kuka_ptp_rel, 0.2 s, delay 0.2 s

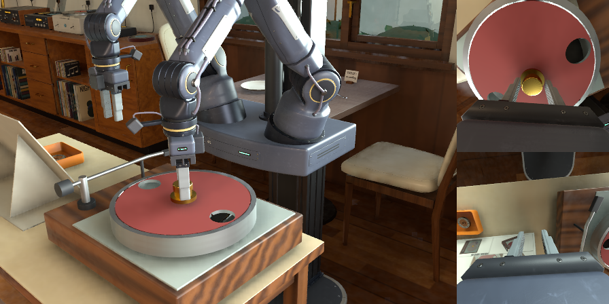R joints -16 22 -6 105 -21 59 22, 430 -174 218, 0 0 -100, -1 100 0, 36. L joints -33 47 -46 87 15 56 132, 524 195 158, 0 0 -100, -62 -79 1, 51. Torso joints 524. Base. Camera 1108 873 593, -68 -64 -37, -68 74 -3

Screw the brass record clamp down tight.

L: PTP_REL {A1 -0.09, A2 -0.02, A3 -0.06, A4 0.17, A5 0.07, A6 -0.14, A7 0.33}
L: GRIP(29.0)
